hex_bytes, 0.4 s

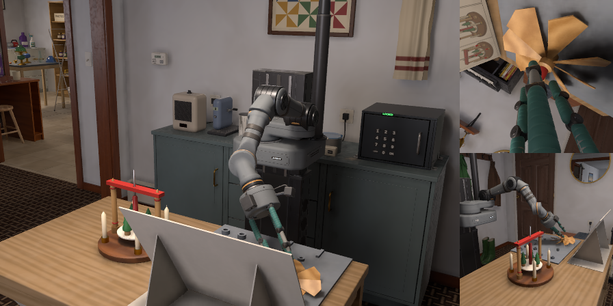R 151 598 1098, 36 69 -63, -34 72 60, 44. Base. Camera 675, 0 27 96, 100 -2 0

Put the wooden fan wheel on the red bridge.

80C800893800800800A82800800800
